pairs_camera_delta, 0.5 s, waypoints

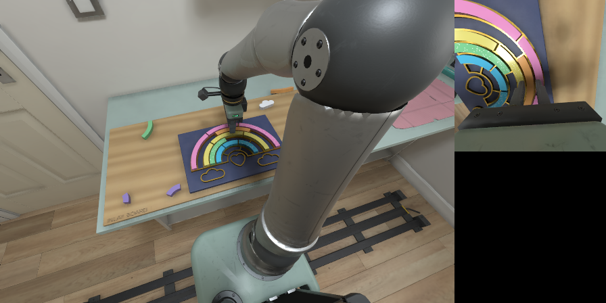R 16 -89 649, 0 57 82, -16 -81 57, 23. Base. Head -17 55. Camera 1332, 0 -57 -82

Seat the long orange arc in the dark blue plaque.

position x=+36 y=-16 z=-18 rotation rx=+0.1 ry=-2.3 rz=-3.4 grip=+9 | base forward=+0 left=+0 turn_left=+0.0 | head pan=-0.1 tilt=+0.0
